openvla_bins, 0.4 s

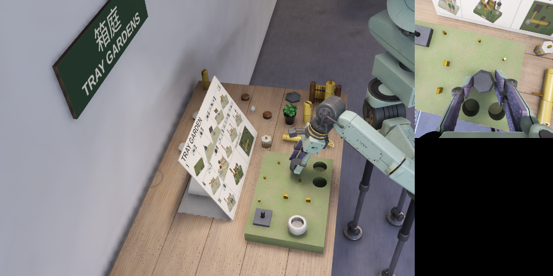R 300 83 1516, -26 68 69, 5 -70 71, 44. Base. Camera 2091, -10 -71 -69

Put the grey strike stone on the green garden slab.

135 150 122 128 127 128 76 128 128 128
